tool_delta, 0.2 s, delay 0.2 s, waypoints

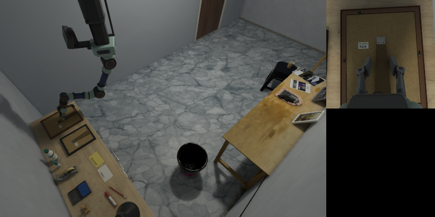R -988 1393 987, -37 86 -34, -67 0 74, 48. Base. Camera 2248, -1 79 62, 100 1 0

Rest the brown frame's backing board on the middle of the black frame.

R502500513499499500500 B500500500
